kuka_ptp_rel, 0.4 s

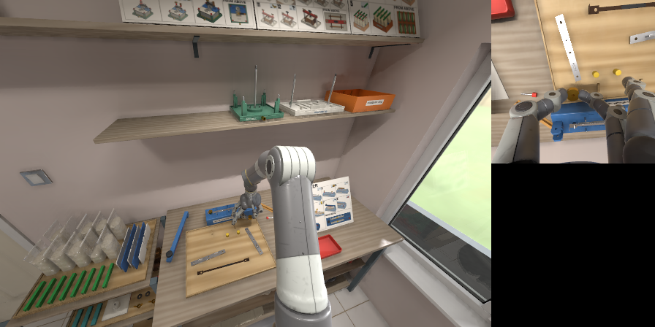R joints 17 38 11 98 -23 53 -96, 623 -76 138, -1 1 -100, 16 99 1, 17, tips 0 -22 175, 30 96 176, 0 19 177, -30 96 176. Torso joints 795. Base. Camera 26 131 886, 81 -25 -53, -29 -96 0

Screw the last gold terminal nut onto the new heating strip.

PTP_REL {A1 -5.60, A2 10.04, A3 -6.14, A4 -20.03, A5 2.21, A6 10.54, A7 18.55}
GRIP(2.3)
